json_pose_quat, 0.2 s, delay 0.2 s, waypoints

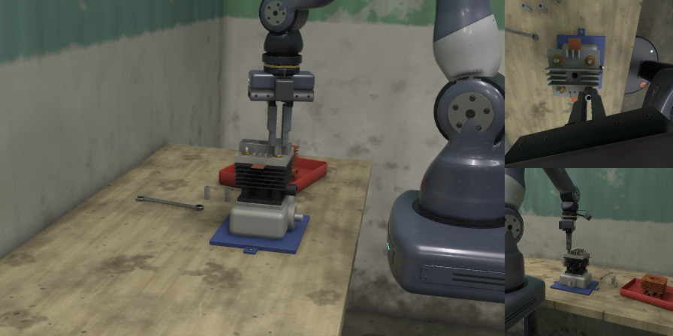R 382 -79 952, 1 0 -100, -95 -30 0, 11. Base. Camera 203 1101 1238, 18 -94 -27, -98 -20 3
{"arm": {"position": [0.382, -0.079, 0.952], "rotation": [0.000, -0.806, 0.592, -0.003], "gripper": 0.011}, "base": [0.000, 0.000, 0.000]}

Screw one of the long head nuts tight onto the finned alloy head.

{"arm": {"position": [0.383, -0.079, 0.952], "rotation": [0.003, -0.497, 0.868, -0.003], "gripper": 0.000}}
